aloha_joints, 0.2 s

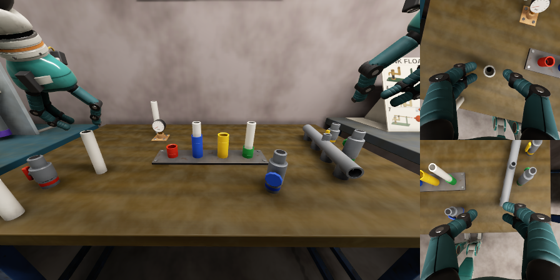R joints 53 79 -23 125 -106 90 -37, 469 -307 229, 43 1 -90, 1 -100 0, 44, tips 0 -31 145, 12 30 146, -12 30 147. L joints 55 67 -32 110 -122 90 -33, 536 319 159, 41 8 -91, 20 -98 0, 46, tips 0 32 146, 12 -31 147, -12 -31 147. Torso joints 463. Base. Head 0 25. Camera 199 0 263, 91 0 -42, 0 -100 0
[0.965, 1.166, -0.553, 1.923, -2.123, 1.573, -0.576, 0.36, 0.000, 0.032, 0.146, 0.012, -0.031, 0.147, -0.012, -0.031, 0.147, 0.933, 1.387, -0.401, 2.175, -1.853, 1.571, -0.650, 0.35, 0.000, -0.031, 0.145, 0.012, 0.030, 0.146, -0.012, 0.030, 0.147, 0.463, 0.000, 0.000, 0.000, 0.001, 0.437]

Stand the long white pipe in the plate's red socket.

[0.937, 1.155, -0.569, 1.917, -2.153, 1.540, -0.574, 0.29, 0.000, 0.027, 0.146, 0.012, -0.026, 0.147, -0.012, -0.026, 0.147, 0.933, 1.386, -0.401, 2.175, -1.854, 1.571, -0.650, 0.35, 0.000, -0.031, 0.145, 0.012, 0.030, 0.146, -0.012, 0.030, 0.146, 0.463, 0.000, 0.000, 0.000, 0.002, 0.437]
